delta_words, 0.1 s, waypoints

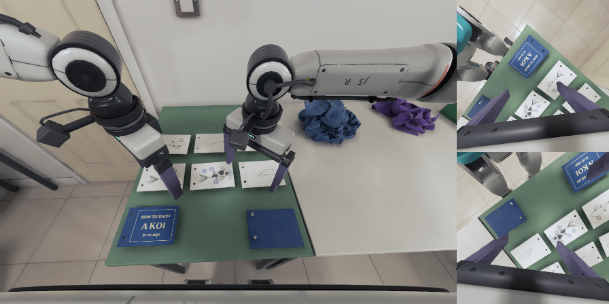R 59 367 238, 1 100 -1, -77 1 63, 128. L -169 344 210, 0 100 -1, -76 1 65, 128. Base. Head 0 50. Camera 508, 0 77 64, 100 0 0

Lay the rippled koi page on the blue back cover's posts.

R left 54 down 35 away 25 cw 17 L left 42 down 37 away 27 cw 18 B500500500 E497499
